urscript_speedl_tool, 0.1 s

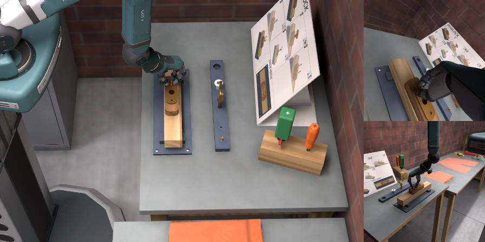R -32 1485 1188, 0 100 0, 88 0 47, 8, tips 15 35 125, 24 57 126, 6 59 126. Camera 1603, 0 82 57, 100 0 0

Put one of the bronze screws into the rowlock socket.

speedl(in_tool([0.000, 0.000, 0.000, 0.00, 0.00, 0.00]), a=5)
rq_move(183)
set_thumb([0.000, 0.000, 0.000])
set_index([-0.005, -0.012, 0.000])
set_middle([0.000, 0.000, 0.000])
